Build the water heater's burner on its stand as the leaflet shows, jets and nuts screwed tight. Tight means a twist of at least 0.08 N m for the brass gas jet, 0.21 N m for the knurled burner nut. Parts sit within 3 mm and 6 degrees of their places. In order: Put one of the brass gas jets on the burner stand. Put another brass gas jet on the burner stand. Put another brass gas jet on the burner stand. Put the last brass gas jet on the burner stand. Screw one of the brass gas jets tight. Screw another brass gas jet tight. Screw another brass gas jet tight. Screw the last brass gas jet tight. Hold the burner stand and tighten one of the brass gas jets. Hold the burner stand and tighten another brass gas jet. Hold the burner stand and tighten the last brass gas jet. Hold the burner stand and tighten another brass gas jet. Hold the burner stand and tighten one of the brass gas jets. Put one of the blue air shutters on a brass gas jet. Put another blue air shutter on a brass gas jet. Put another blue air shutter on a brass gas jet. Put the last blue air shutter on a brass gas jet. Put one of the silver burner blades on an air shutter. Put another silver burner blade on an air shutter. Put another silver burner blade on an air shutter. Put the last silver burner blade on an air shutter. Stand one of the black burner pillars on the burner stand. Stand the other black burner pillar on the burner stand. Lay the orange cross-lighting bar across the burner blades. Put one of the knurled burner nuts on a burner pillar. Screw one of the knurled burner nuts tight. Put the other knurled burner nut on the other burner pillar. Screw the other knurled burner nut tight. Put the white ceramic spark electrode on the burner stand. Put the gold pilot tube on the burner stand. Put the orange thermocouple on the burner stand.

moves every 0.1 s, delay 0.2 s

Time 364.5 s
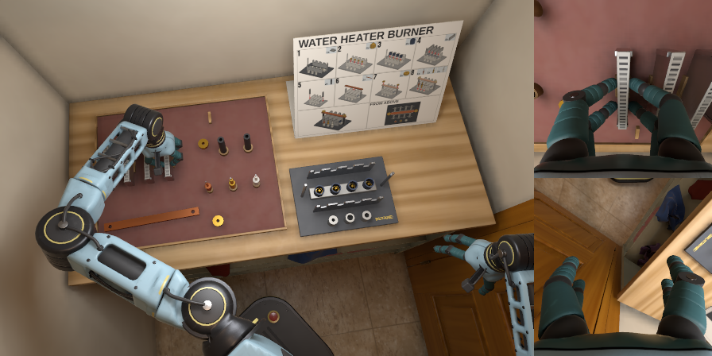C573 R614736270500600500432500573112t519434631i519566631m481566631r481434631e613692195 L430758345500600500401500486012t519514631i519486631m481485631r481514631e412677275

Lt500481490i500531482m500529484r500471483
Lt500477487i500535477m500534479r500467478
Lt500479488i500532479m500531480r500469480
Lt500480489m500531481
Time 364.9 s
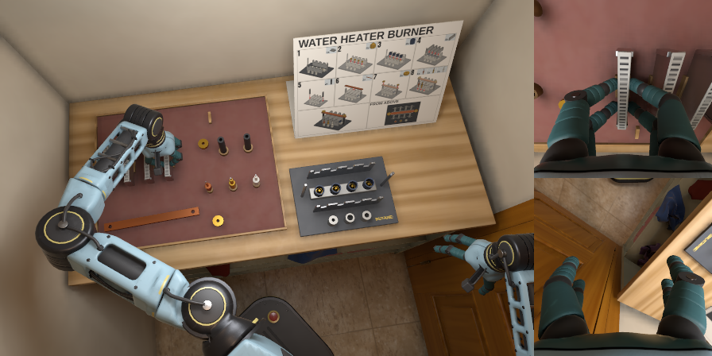C573 R614736270500600500431500573112t519434631i519566631m481566631r481434631e613692195 L430759345500600500401500486007t519512629i519488630m481488630r481511630e412677275

Li500533478m500531480
Lt500479489i500534477m500532479r500468479
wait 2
L500483499
L502465499e496497491
L511445497e495497489
L524436495
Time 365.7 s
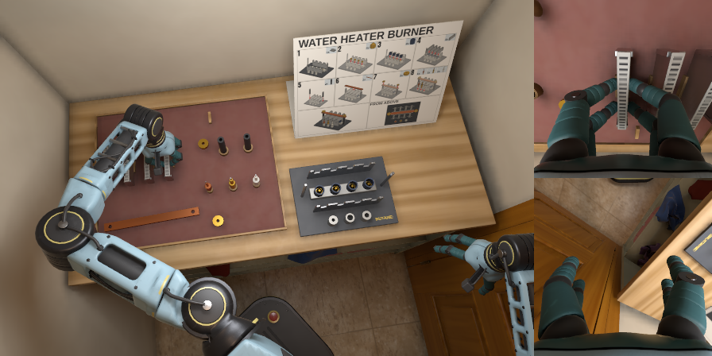C573 R614736270500600500431500573112t519434631i519566631m481566631r481434631e613692195 L430756345500600500401500486007t519512629i519488630m481488630r481511630e411677274

L545443492
L563458489
L577474487500501500500
L583484486
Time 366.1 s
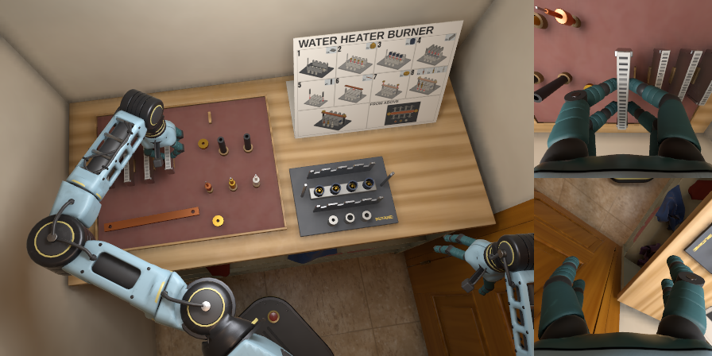C573 R614736270500600500432500573112t519434631i519566631m481566631r481434631e612692195 L436739344500600500401500486007t519512629i519488630m481488630r481511630e411676272

L586488485
L586489484
L587490484
L587490484
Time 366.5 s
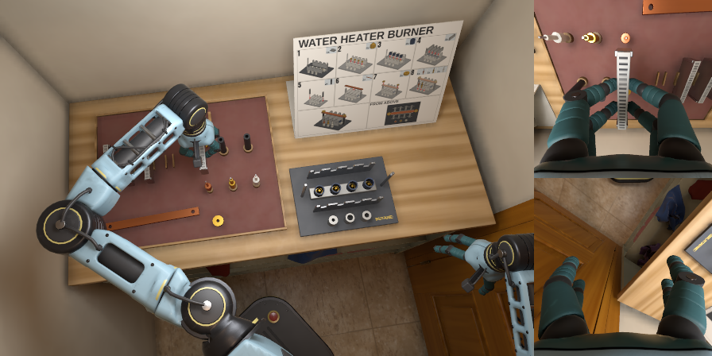C573 R614736270500600500432500573112t519434631i519566631m481566631r481434631e613692195 L465731340499600501401499487007t519512629i519488630m481488630r481511630e417676284

L587490485
L587489485
L586489485
L586489484
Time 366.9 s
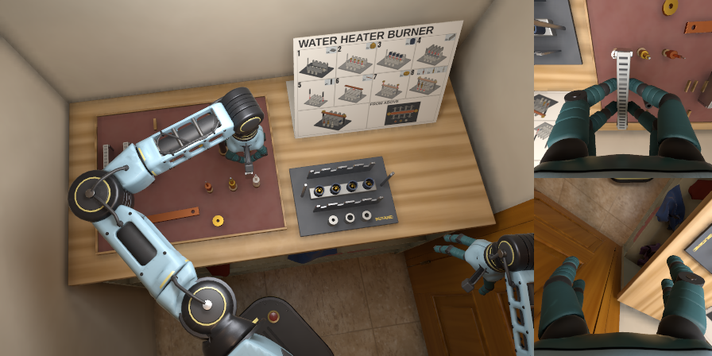C573 R614736270500600500432500573112t519434631i519566631m481566631r481434631e613692195 L490728336499600500401499487007t519512629i519488630m481488630r481511630e426678295

L586490484e569504533
L587490484e573500527
L586490485
L586490485
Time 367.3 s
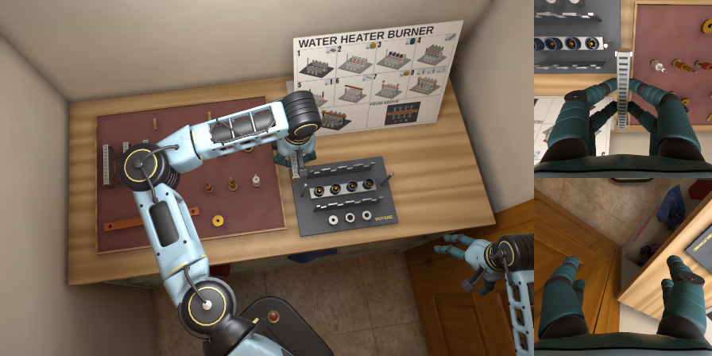C573 R614736270500600500432500573112t519434631i519566631m481566631r481434631e613692194 L518725333499600500401499487007t519512629i519488630m481488630r481511630e447681309

L586492485
L583498485
L571517487501500498500
L554537489
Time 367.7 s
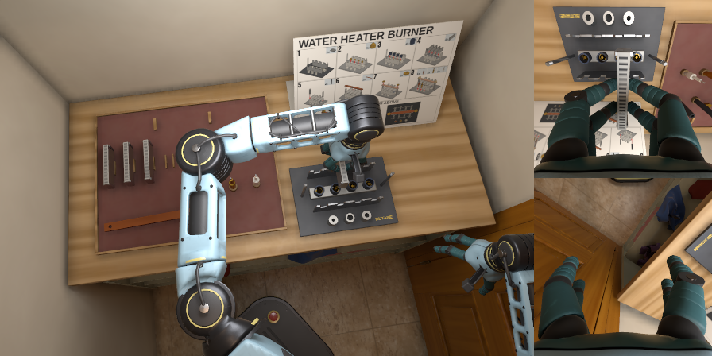C573 R615736270500600500432500573112t519434631i519566631m481566631r481434631e613692194 L546722329499600499401499487007t519512629i519488630m481488630r481511630e473680314

L533548493
L516547497e514515496
L506533499
L501519500
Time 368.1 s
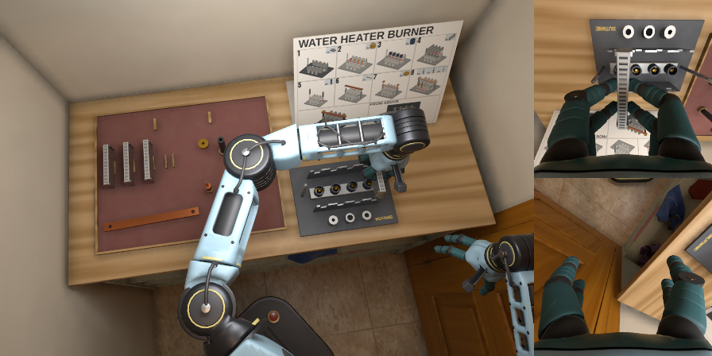C573 R615737270500600500432500573112t519434631i519566631m481566631r481434631e613692194 L567732325499600500401499487007t519512629i519488630m481488630r481511630e493684312

L499507500
hold
hold
hold
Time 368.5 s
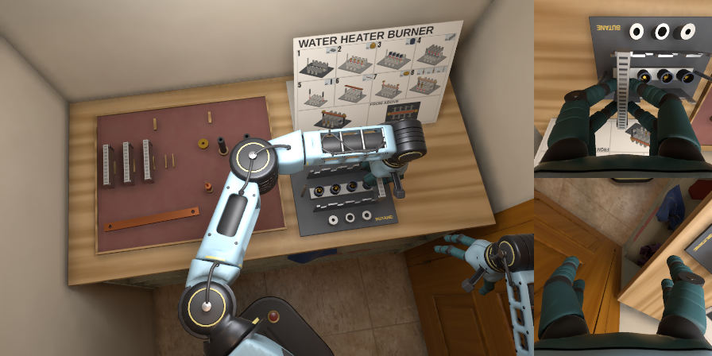C573 R615736270500600500432500573112t519434631i519566631m481566631r481434631e613692194 L568738325500600500401500487007t519512629i519488630m481488630r481511630e493685311

hold
hold
L499500500
Lt499480490r500469480
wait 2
L498509499501499500500
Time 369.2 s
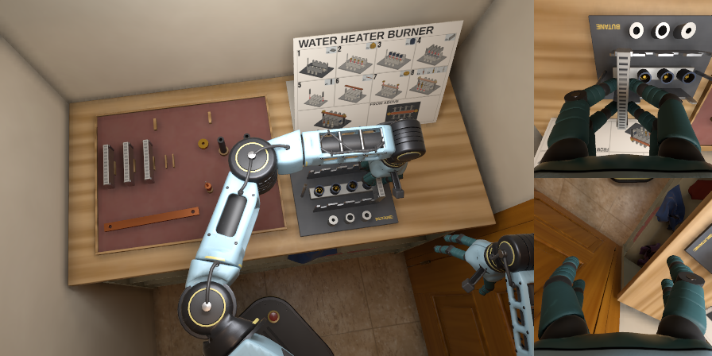C573 R615736270500600500431500573112t519434631i519566631m481566631r481434631e613692194 L568738325500600500401500487007t518512629i519488630m481488630r481511630e492685312

L498517499501498499500
L498524499
L499523499
L499516499
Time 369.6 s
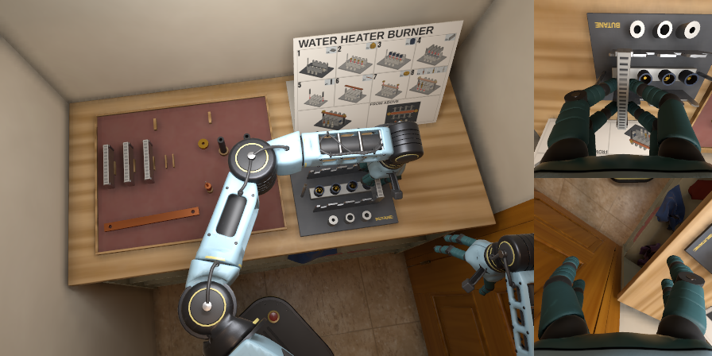C573 R615736270500600500431500573112t519434631i519566631m481566631r481434631e613692194 L567742325501600501401501485007t518512629i519488630m481488630r481511630e492686312

L499509499
hold
hold
hold
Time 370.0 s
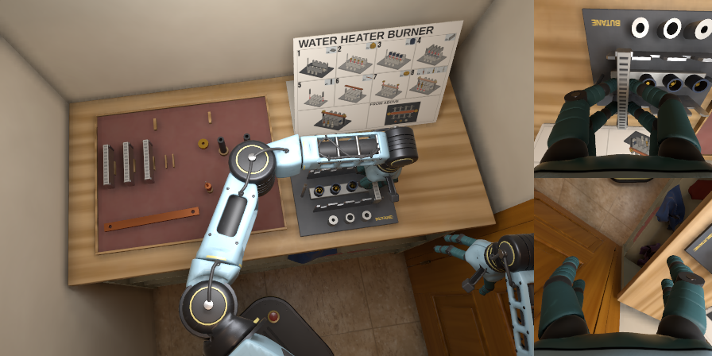C573 R615737270500600500432500573112t519434631i519566631m481566631r481434631e613692194 L567747326501600501401501485007t518512629i519488630m481488630r481511630e491689311

Lt500490496i500519491m500518492r500483492
L499501499500500500500t500499500i500499500m500499500r500499500
Lt500502500i500498500m500498500r500502500
Lt500503500i500498500m500498500r500503500
hold
Lt500501500
L500496499t500499500
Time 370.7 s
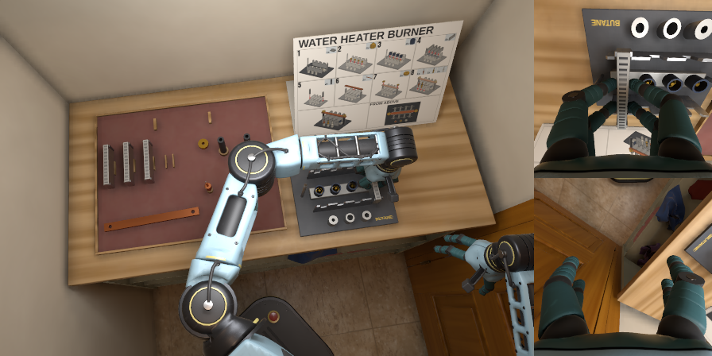C573 R615736270500600500431500573112t519434631i519566631m481566631r481434631e613692194 L567747326501600501401501485013t518515630i519485631m481485630r481514630e491689311

L499488499
L500481499
L499480499
L499484499
